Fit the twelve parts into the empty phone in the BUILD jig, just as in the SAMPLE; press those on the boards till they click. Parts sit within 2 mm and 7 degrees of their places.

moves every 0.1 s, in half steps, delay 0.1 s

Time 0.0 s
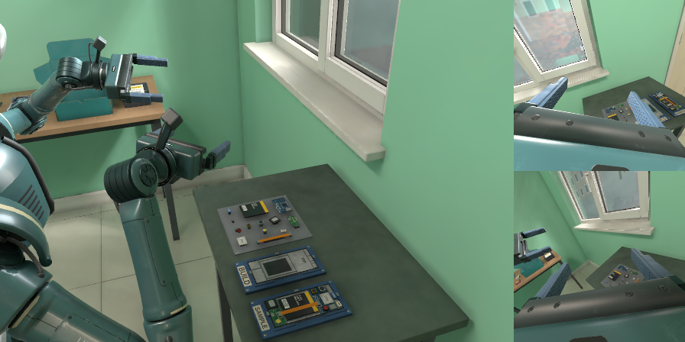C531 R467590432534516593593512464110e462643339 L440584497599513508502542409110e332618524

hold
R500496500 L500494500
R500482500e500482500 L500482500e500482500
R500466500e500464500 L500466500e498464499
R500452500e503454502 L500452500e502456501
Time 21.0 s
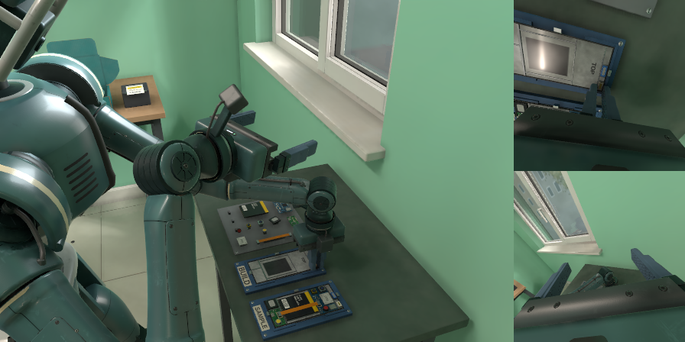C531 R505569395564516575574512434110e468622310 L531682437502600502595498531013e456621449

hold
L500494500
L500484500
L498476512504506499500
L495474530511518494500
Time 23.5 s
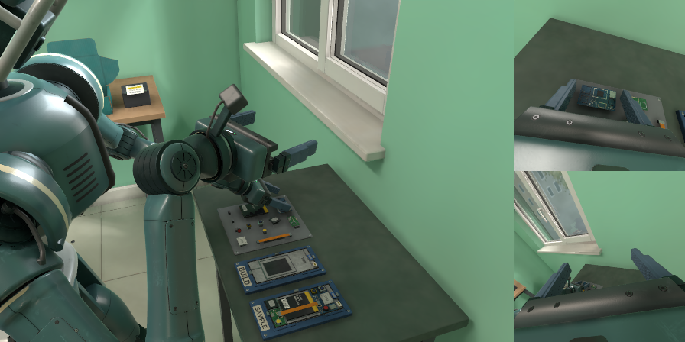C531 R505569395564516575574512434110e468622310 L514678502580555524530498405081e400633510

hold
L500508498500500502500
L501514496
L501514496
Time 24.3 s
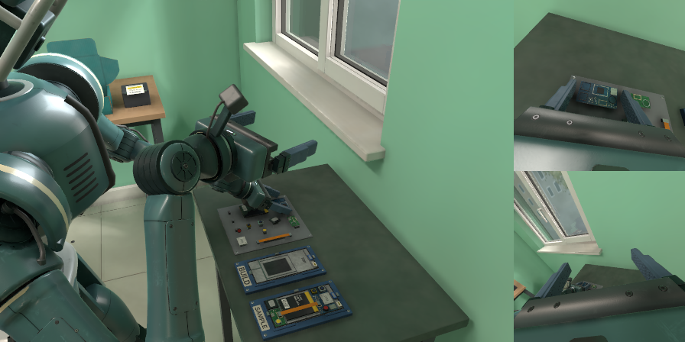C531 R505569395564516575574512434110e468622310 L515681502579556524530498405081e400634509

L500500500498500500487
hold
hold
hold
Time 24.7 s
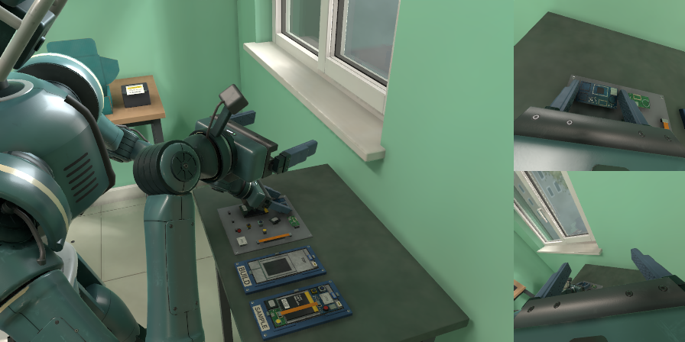C531 R505569395564516575574512434110e468622310 L515681501579556523530497405071e400634509

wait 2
L500488500
L501476496
L504472478
L508474455
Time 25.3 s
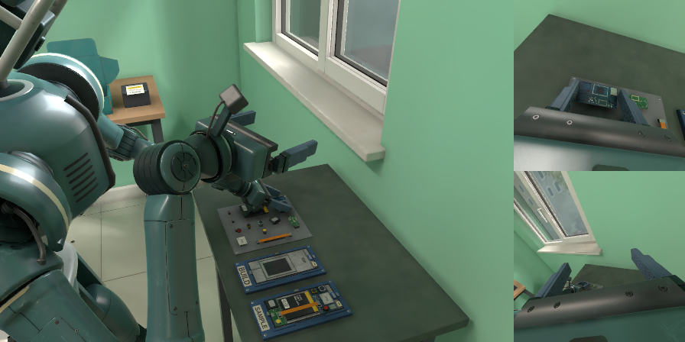C531 R505569395564516575574512434110e468622310 L515677500579556523530497405071e400633510

L510474431
L512476417
L514486407e527534450
L515494405e529536440
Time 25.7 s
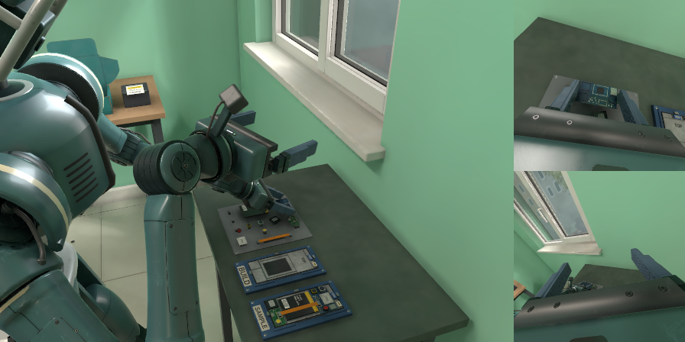C531 R505569395564516575574512434110e468622310 L517673485579556523530497405071e405638503

L515498403
L515500403
L513506403
L513512405
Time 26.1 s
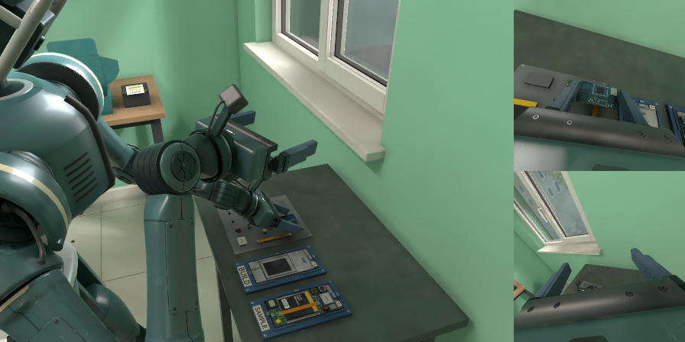C531 R505569395564516575574512434110e468622310 L520673465579556524530497405071e412644489

L511516413
L511518423
L508520443
L505520458500500500500
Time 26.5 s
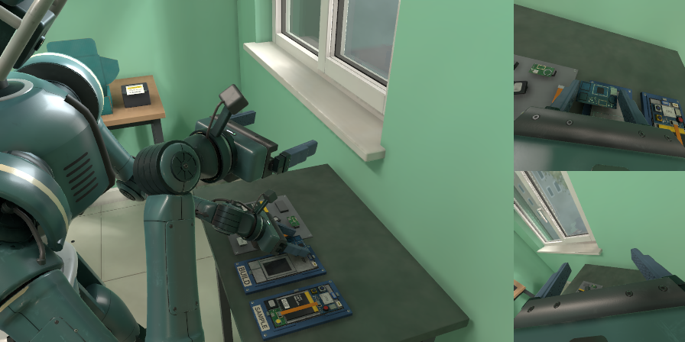C531 R505569395564516575574512434110e468622310 L522676447579556524530497405071e418647477

L503512480
hold
hold
hold
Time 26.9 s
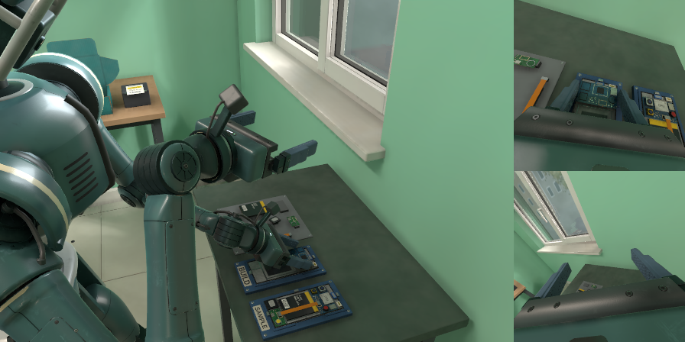C531 R505569395564516575574512434110e468622310 L523678443579556524530497405071e418647475

L498504500
L498508498
L498510498
L500508498
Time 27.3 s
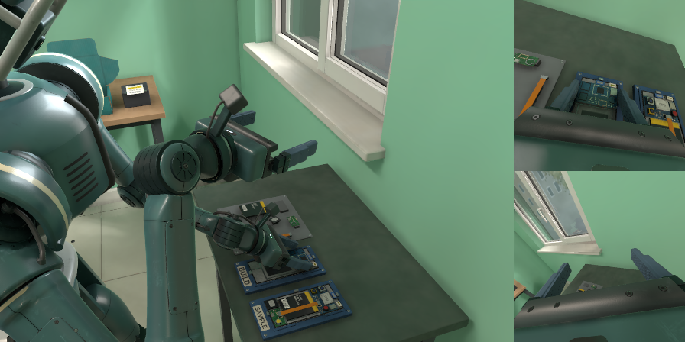C531 R505569395564516575574512434110e468622310 L523680443579556524530497405071e418648474

L500504500
hold
hold
L500502500500500500510
L500500500500500500505
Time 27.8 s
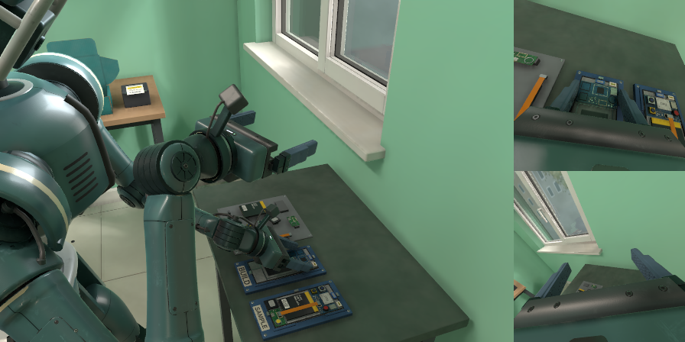C531 R505569395564516575574512434110e468622310 L523680443579556524530497405071e418648474

hold
L500500500
L500494500
L500482500
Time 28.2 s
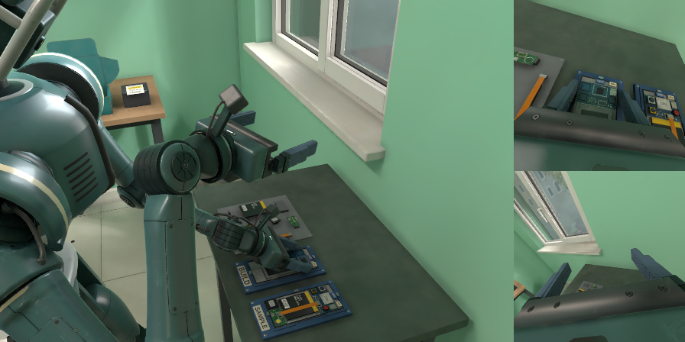C531 R505569395564516575574512434110e468622310 L523680443579556524530498405076e418648474

L500474512
L500474535
L500476559500500500486e487494540
L500480581e482490554
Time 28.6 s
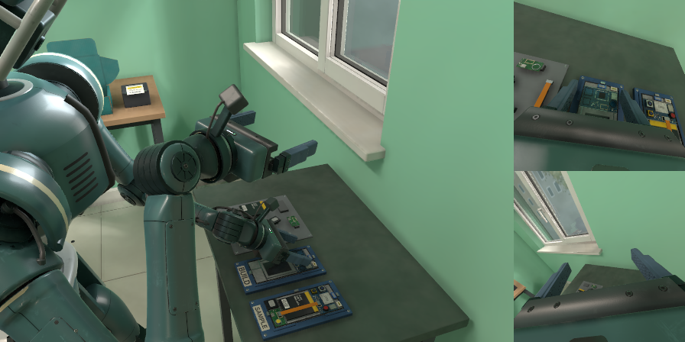C531 R505569395564516575574512434110e468622310 L522675448579556524530498405076e417647480

L498490593500500502500e479484563
L497500597e477478563
L498510593e476478557
L499518589e477480549
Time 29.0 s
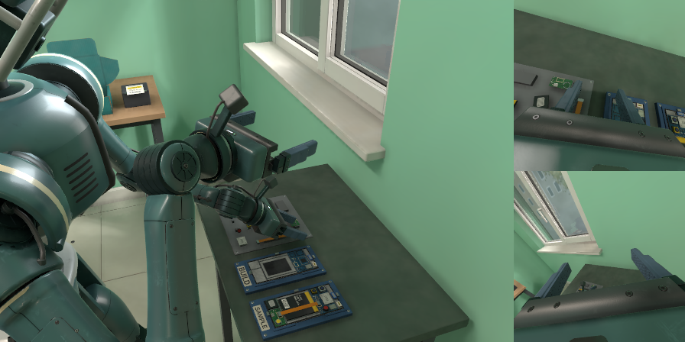C531 R505569395564516575574512434110e468622310 L522673467579557524530498405062e412643493

L497520573500502502500e481484537
L497520552e488488524
L499516530e494494513
Le497498504
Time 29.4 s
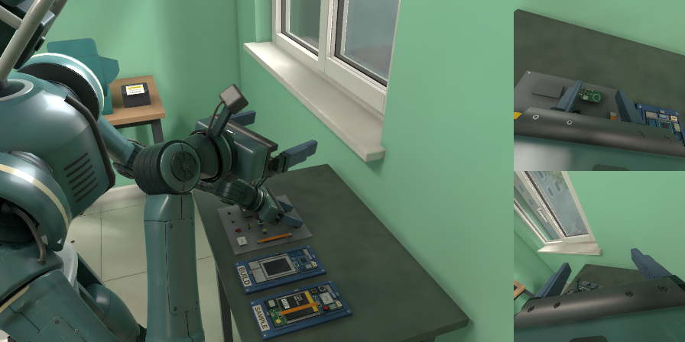C531 R505569395564516575574512434110e468622310 L522678481579558523529498404062e409640499

L500502502
hold
hold
hold
L500508498
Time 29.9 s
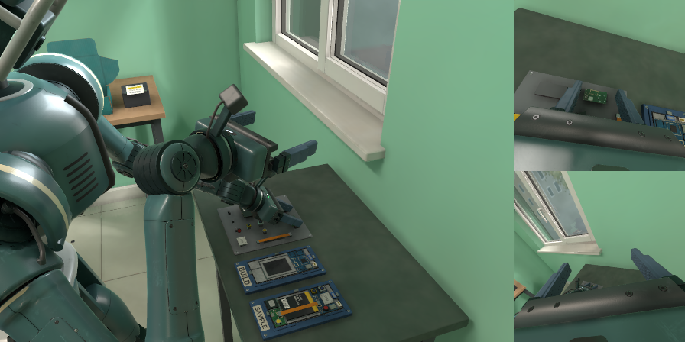C531 R505569395564516575574512434110e468622310 L522678482579557523529498404062e409640499

L500514498
L500516500
L500510500
hold
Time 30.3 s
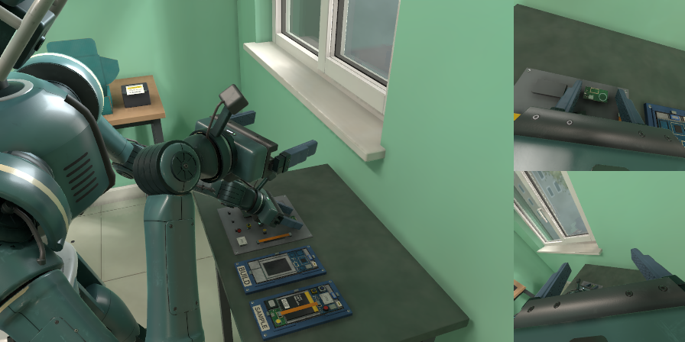C531 R505569395564516575574512434110e468622310 L522681482579557523529498404062e409640498

hold
L500500500500500500478
hold
hold
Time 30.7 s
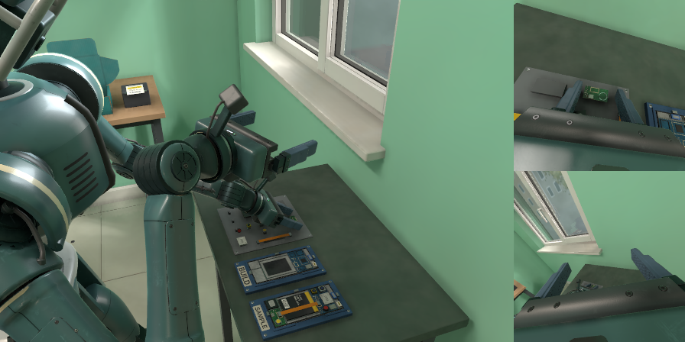C531 R505569395564516575574512434110e468622310 L522681482579557523529498404047e409641498

hold
hold
hold
L500500500500500500496
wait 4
L500488500
L499478496
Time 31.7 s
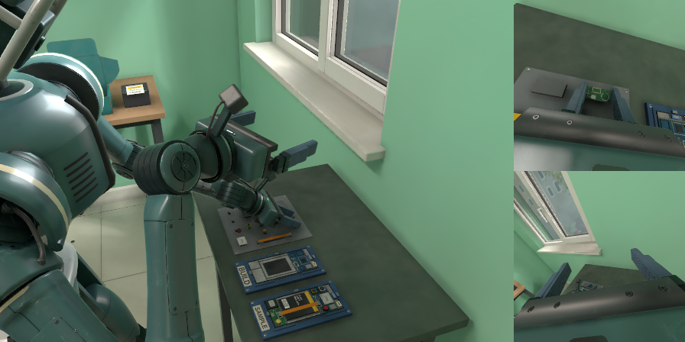C531 R505569395564516575574512434110e468622310 L522680482579557523529498404043e409640498

L491472480
L482474462
L472476440
L464478427
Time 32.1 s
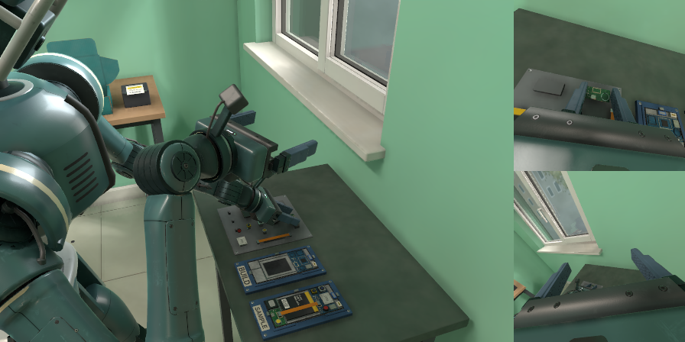C531 R505569395564516575574512434110e468622310 L519675476579557523529498404043e408641497

L462486418
L462494418
L460500416
L460500416
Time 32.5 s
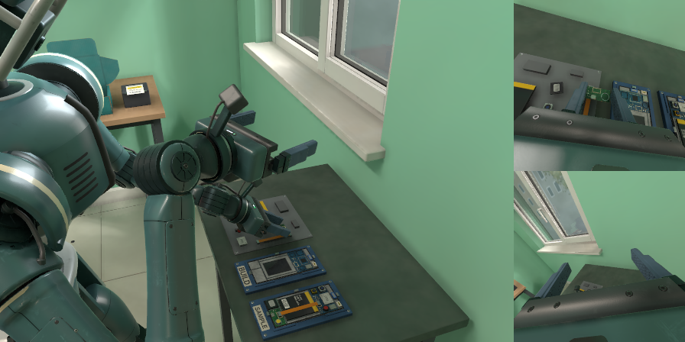C531 R505569395564516575574512434110e468622310 L511673459579557523529498404043e406646489

L458506415
L460512418
L462516424e483520446
L467520433
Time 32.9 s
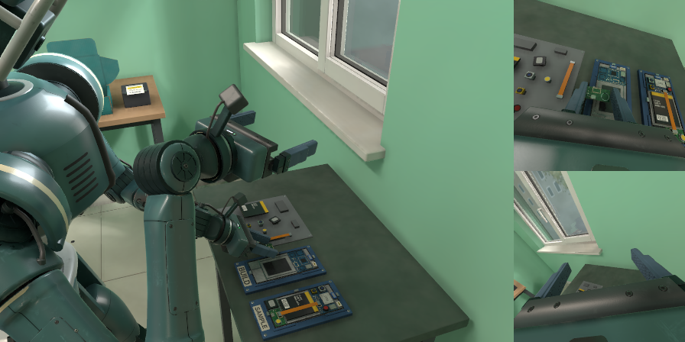C531 R505569395564516575574512434110e468622310 L502674441579557523529498404043e403651478

L474522449
L484520465
L493512483
hold
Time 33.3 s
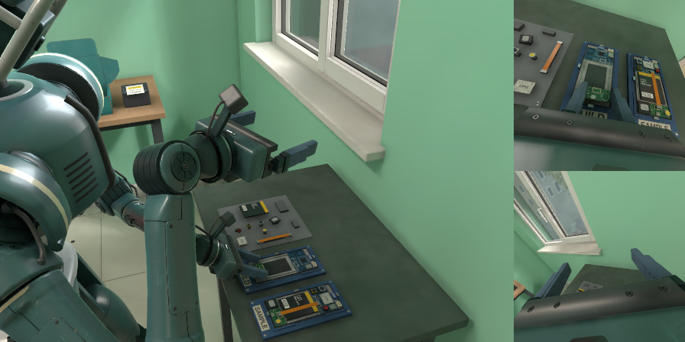C531 R505569395564516575574512434110e468622310 L497679431578558523530498405043e401652472

hold
hold
L500504500
L500506500
L498508500
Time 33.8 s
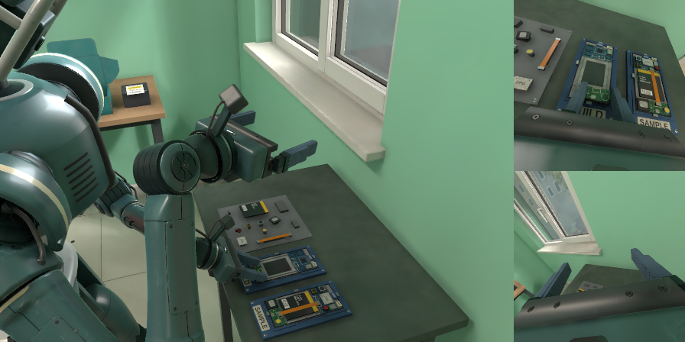C531 R505569395564516575574512434110e468622310 L497679431579558523529498404043e401652472

L498506502
L500504502
hold
hold
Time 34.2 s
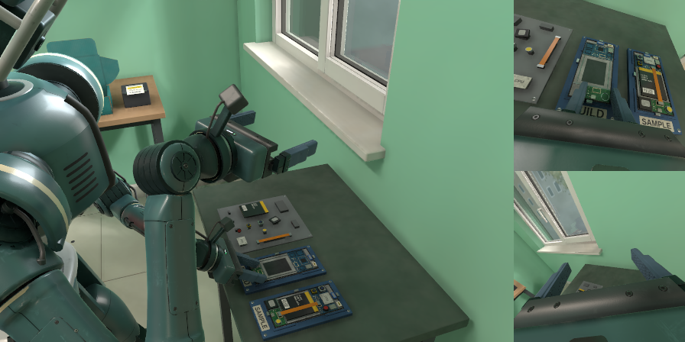C531 R505569395564516575574512434110e468622310 L497680431579558523529498404043e401652473

hold
L500500500500500500510
L500500500500500500506
hold
hold
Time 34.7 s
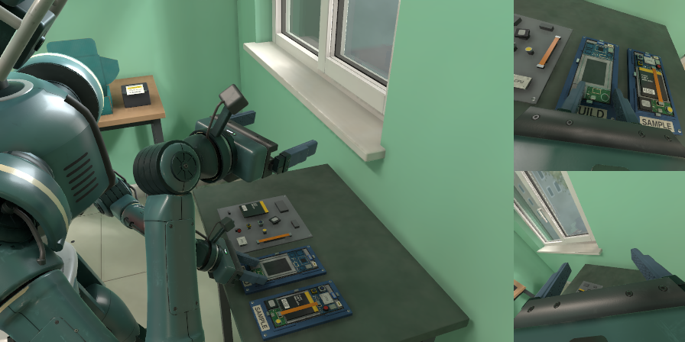C531 R505569395564516575574512434110e468622310 L497680431579558523529498404049e401652473

L500494500
L500484500
L504476513497498508500
L508476536491494517500
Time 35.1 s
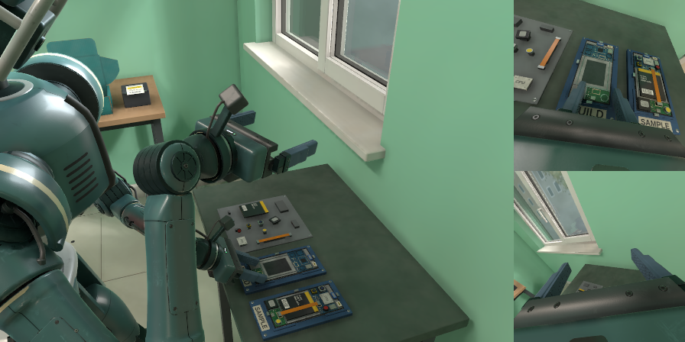C531 R505569395564516575574512434110e468622310 L497678431578558523530498405049e401652473

L513480563485490530484
L518484584481486541500
L522490597478484547500
L521496601475482550500
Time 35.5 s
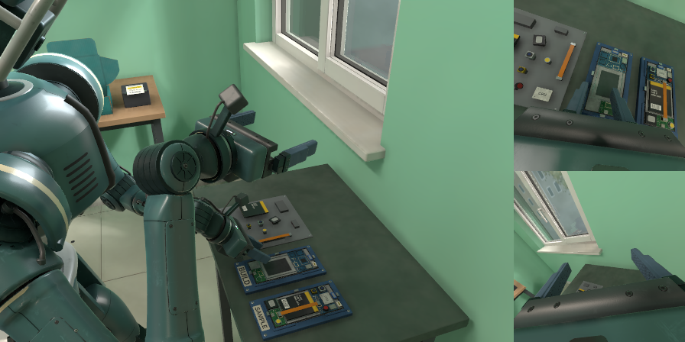C531 R505569395564516575574512434110e468622310 L500674446560577520538495408033e409649479

L519502603473482550500
L519504603473482550500e568470518
L517508598475482548500
L517516588476484545500
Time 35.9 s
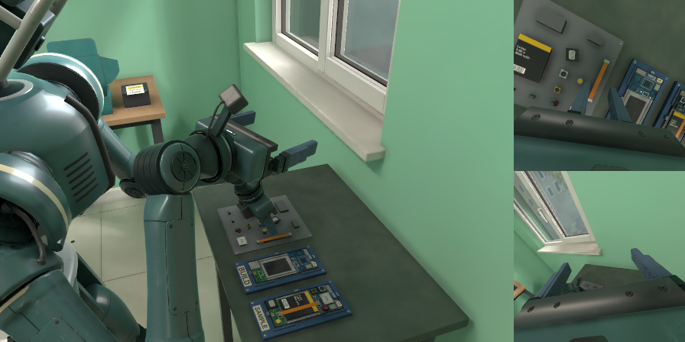C531 R505569395564516575574512434110e468622310 L505675469525596509552495415033e423643483

L514520573481488537500
L507522552487490526500
L505518531493494515500
hold
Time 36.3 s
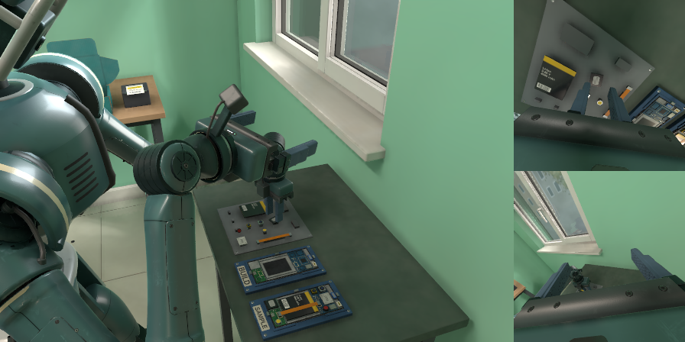C531 R505569395564516575574512434110e468622310 L507679483500600497560498420033e433636486

hold
hold
L500510502
L502518502
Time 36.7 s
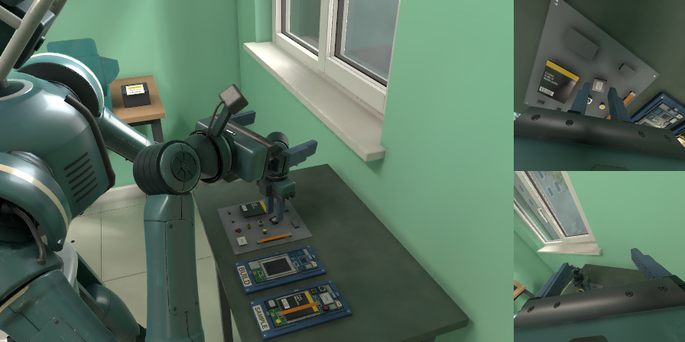C531 R505569395564516575574512434110e468622310 L507680484499600497560498420033e433636486

L500516502
L500510500
hold
hold
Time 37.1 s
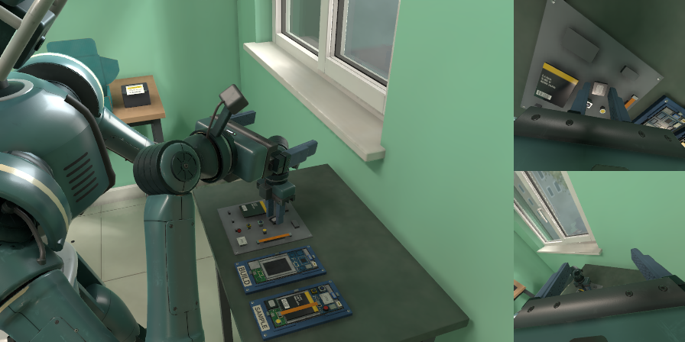C531 R505569395564516575574512434110e468622310 L508683484499600497560498420033e433636486

L500500500500500500487
hold
hold
hold
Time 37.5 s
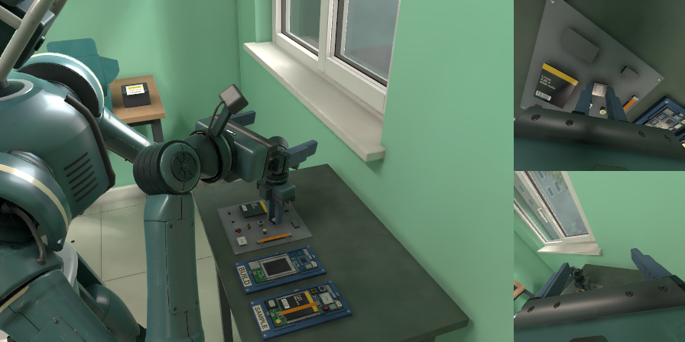C531 R505569395564516575574512434110e468622310 L508683484499600497560498420023e433636486

hold
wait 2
Le500488524
L502500500e500476545
Le502472547
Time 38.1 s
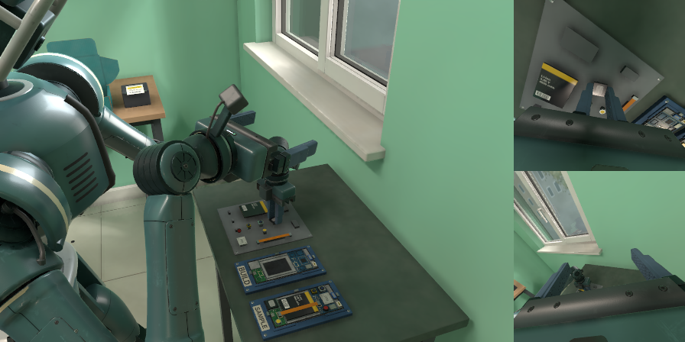C531 R505569395564516575574512434110e468622310 L508683484499600498560499420023e433634490

L500500502500500500500e501472543
Le503468541
Le505464539
Le506464536
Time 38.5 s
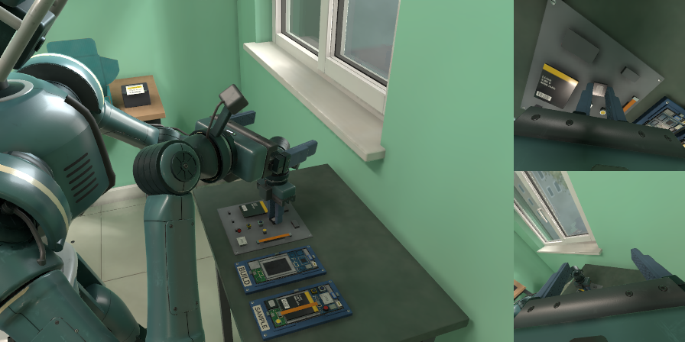C531 R505569395564516575574512434110e468622310 L508683484499600498560499420023e434627499

Le507464532
Le509462530
L502498502e510462526
L502498502500498500500e510460524
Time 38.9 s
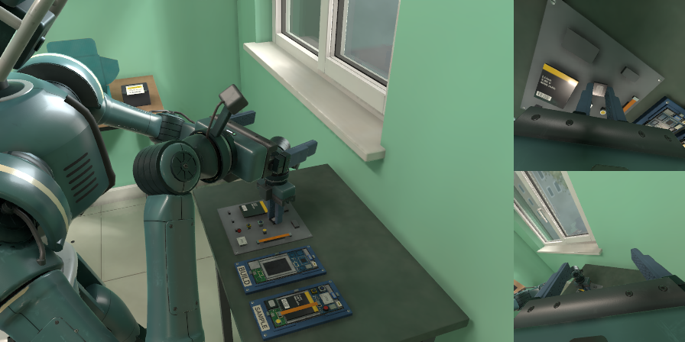C531 R505569395564516575574512434110e468622310 L508683484499600498560499420023e436619506

L502494502e509464520
L500484500e504478513
L497476491500494500500e499490508
L494474477500482500500
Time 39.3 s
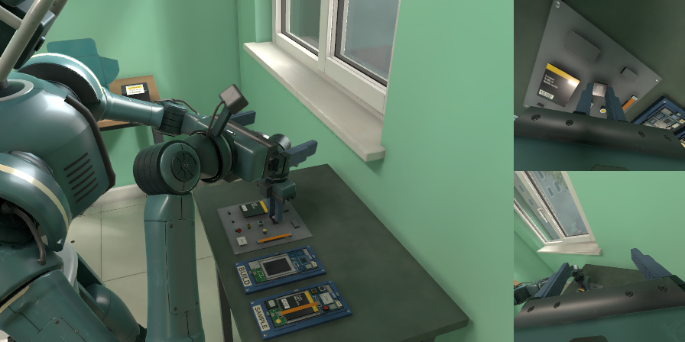C531 R505569395564516575574512434110e468622310 L507680483499600498562499421023e437614509

L489474459500468500500
L483478444500456500500
L479486435500448500500
L478494429500442500500
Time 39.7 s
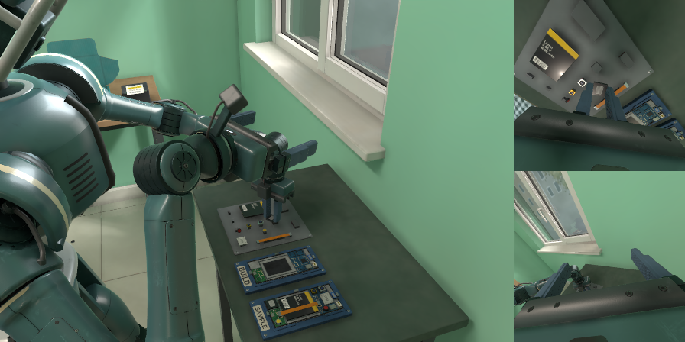C531 R505569395564516575574512434110e468622310 L504675473500600497582498444023e436616508

L476498429498442500500
L476502429498442500500
L476502427500442500500
L476506427500440500500
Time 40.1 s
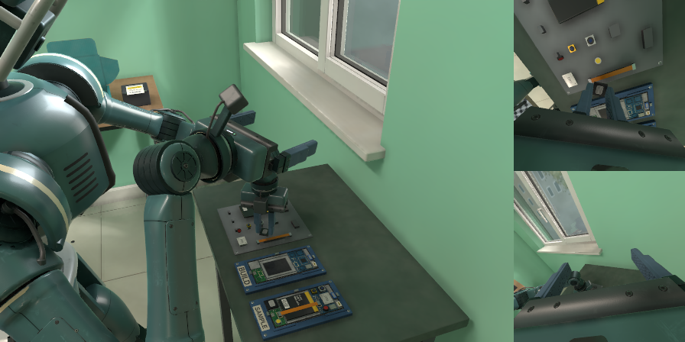C531 R505569395564516575574512434110e468622310 L499675457502600496599497483023e436622503

L476510429500444500500
L479516433498448500500
L481520444498456500500
L487522459500468500500
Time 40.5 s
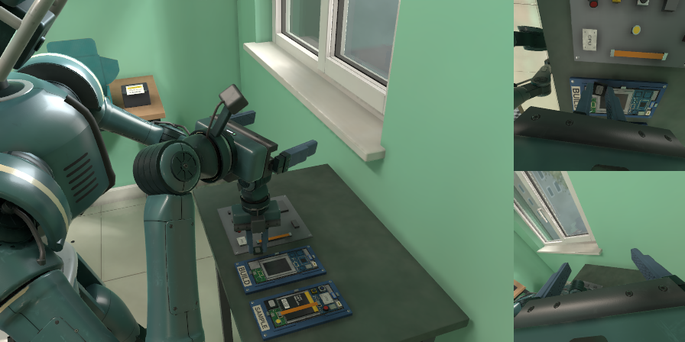C531 R505569395564516575574512434110e468622310 L494678443503600495598498521023e436628496

L492516476500480500500
L497508491
hold
L500500500
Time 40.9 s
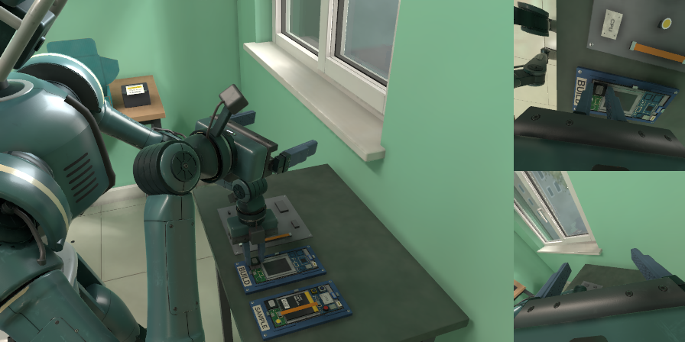C531 R505569395564516575574512434110e468622310 L493681440504600495595498530023e435630493

hold
L498502500
L498508498500500502500
L499512496
L498510498
L498506500
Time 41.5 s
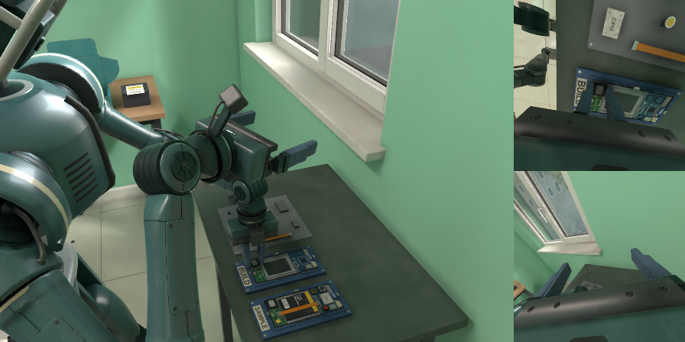C531 R505569395564516575574512434110e468622310 L493682439503600495595499530023e435631493

hold
hold
L500500500500500500510
L500500500500500500506
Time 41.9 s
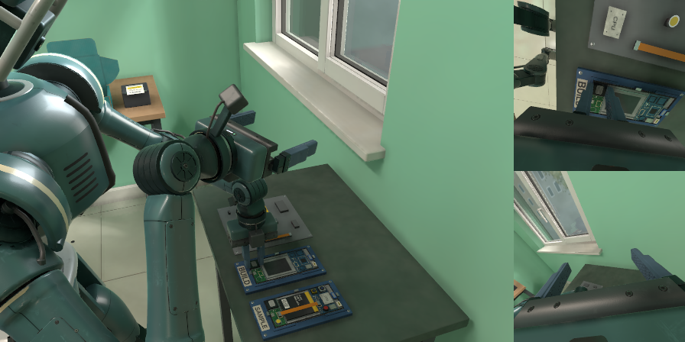C531 R505569395564516575574512434110e468622310 L493683439503600495595499530024e435631493

hold
L500490500
L502478502
L503472517507510497500
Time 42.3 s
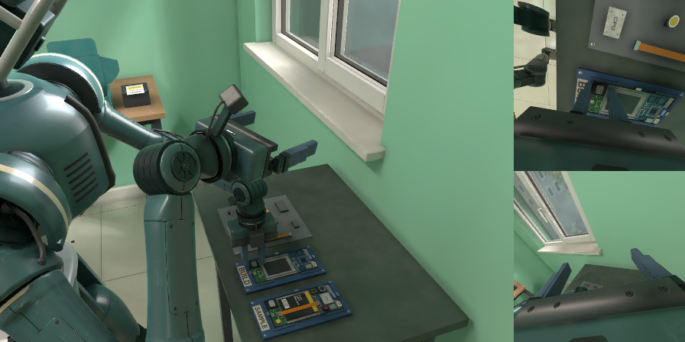C531 R505569395564516575574512434110e468622310 L493681439503600495595499530029e435630493

L502472533514522492538
L501476551522534488500
L503480563529542485500
L504488570533548483500
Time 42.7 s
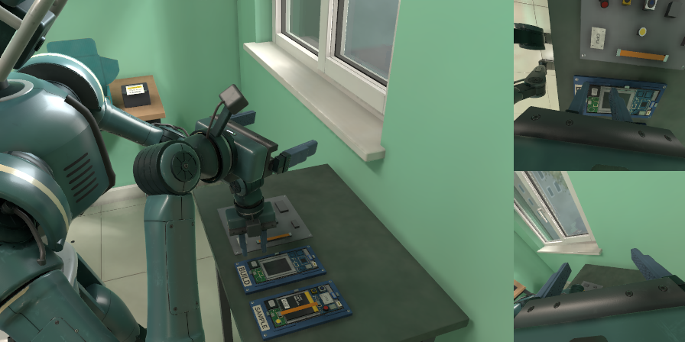C531 R505569395564516575574512434110e468622310 L493676448510599506599489511046e435625500

L502494571533550483500
L502496571534548482500
L502496571534548482500
L504496572533550483500
